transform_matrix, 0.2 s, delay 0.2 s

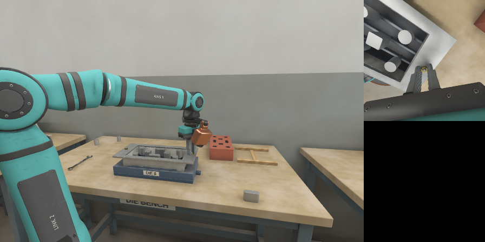R 462 -234 105, 0 0 -100, 75 -66 0, 14. Camera -264 -402 408, 94 27 -21, 28 -96 -1
matrix: 0.656 0.755 0.000 0.462 0.755 -0.656 0.001 -0.234 0.001 -0.001 -1.000 0.105; gripper: 0.014

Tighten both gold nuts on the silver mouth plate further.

matrix: 0.664 0.747 -0.001 0.462 0.747 -0.664 0.001 -0.234 0.000 -0.001 -1.000 0.103; gripper: 0.031
